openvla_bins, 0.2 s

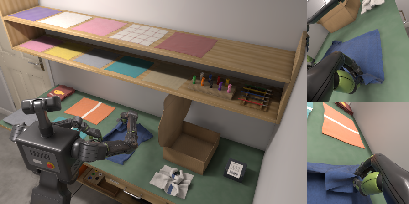R -232 166 2056, -10 70 71, -47 -66 58, 0, tips 16 44 121, 20 57 125, 4 56 124, -13 54 122, -28 55 109. L -402 300 1859, 5 82 56, -100 5 2, 0, tips 16 -42 122, 21 -56 124, 5 -57 124, -13 -54 122, -28 -55 109. Base. Camera 1384, 0 -82 -58

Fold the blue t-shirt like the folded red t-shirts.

138 135 126 133 123 130 0 128 128 128 128 128 128 128 128 128 128 128 128 128 128 128 138 135 126 129 127 129 1 128 128 128 128 128 128 128 128 128 128 128 128 128 128 128 128 128 128
